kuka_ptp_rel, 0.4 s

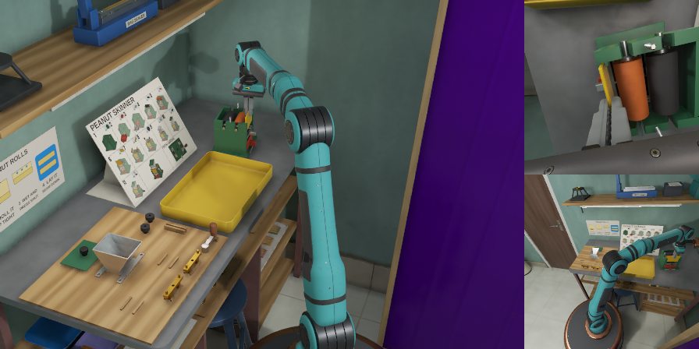R joints -21 18 75 0 86 30, 794 281 154, 0 0 -100, 16 99 0, 3. Base. Camera -1182 163 1146, 84 3 -54, 5 -100 2

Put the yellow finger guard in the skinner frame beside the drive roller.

PTP_REL {A1 -0.05, A2 -0.01, A3 0.52, A4 -0.03, A5 -0.35, A6 0.04}
GRIP(0.1)
